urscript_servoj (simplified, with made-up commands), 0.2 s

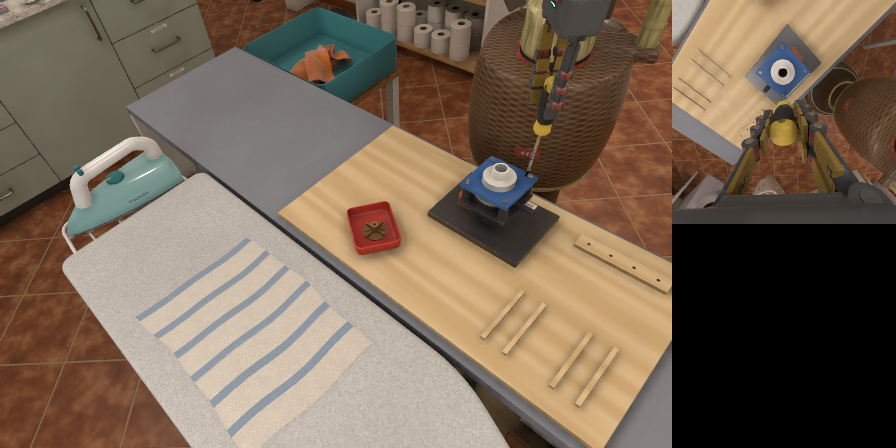R joints -3 -6 24 98 0 64 -112, 506 23 286, -1 0 -100, -91 -42 2, 31. Torso joints 243. Camera 1192 33 747, -56 -35 -75, -41 90 -12
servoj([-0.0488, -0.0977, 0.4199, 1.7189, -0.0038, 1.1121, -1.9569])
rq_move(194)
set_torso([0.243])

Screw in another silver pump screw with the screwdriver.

servoj([-0.0448, -0.1010, 0.4181, 1.7190, 0.0015, 1.1139, -1.9605])
rq_move(213)
